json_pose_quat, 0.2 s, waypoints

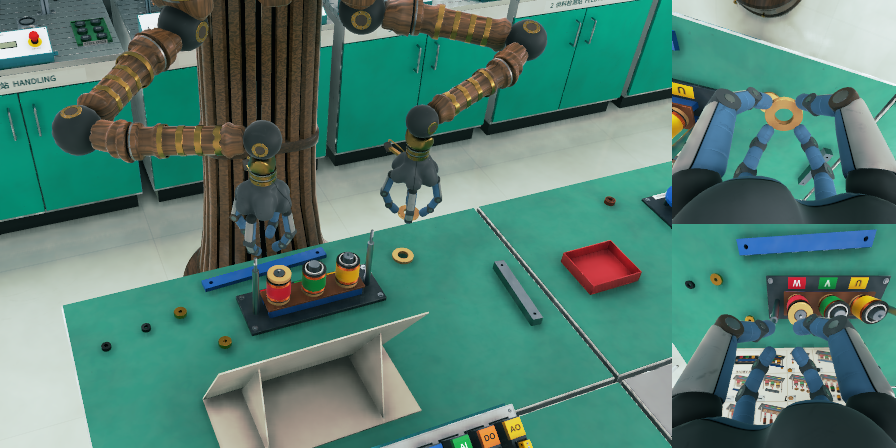R 618 -158 249, 0 0 -100, 64 77 0, 43, tips 0 -31 179, 32 0 179, 0 32 179, -31 0 179. L 461 283 130, 0 0 -100, -91 41 0, 53, tips 0 36 179, 36 0 179, 0 -37 179, -36 0 179. Base. Camera 1941 -466 1478, -71 26 -65, 30 95 6
{"right": {"position": [0.618, -0.158, 0.249], "rotation": [0.001, 0.340, 0.941, 0.001], "gripper": 0.043, "thumb": [0.000, -0.031, 0.179], "index": [0.032, 0.000, 0.179], "middle": [0.000, 0.032, 0.179], "ring": [-0.031, 0.000, 0.179]}, "left": {"position": [0.461, 0.283, 0.130], "rotation": [0.002, -0.544, 0.839, -0.001], "gripper": 0.053, "thumb": [0.000, 0.036, 0.179], "index": [0.036, 0.000, 0.179], "middle": [0.000, -0.037, 0.179], "ring": [-0.036, 0.000, 0.179]}, "base": [0.000, 0.000, 0.000]}

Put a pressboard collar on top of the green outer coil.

{"right": {"position": [0.621, -0.201, 0.252], "rotation": [0.000, 0.340, 0.941, 0.000], "gripper": 0.035, "thumb": [0.000, -0.027, 0.179], "index": [0.028, 0.000, 0.179], "middle": [0.000, 0.029, 0.179], "ring": [-0.028, 0.000, 0.179]}, "left": {"position": [0.471, 0.232, 0.148], "rotation": [0.001, -0.530, 0.848, -0.001], "gripper": 0.038, "thumb": [0.000, 0.033, 0.178], "index": [0.032, 0.000, 0.178], "middle": [0.000, -0.032, 0.178], "ring": [-0.032, 0.000, 0.178]}}
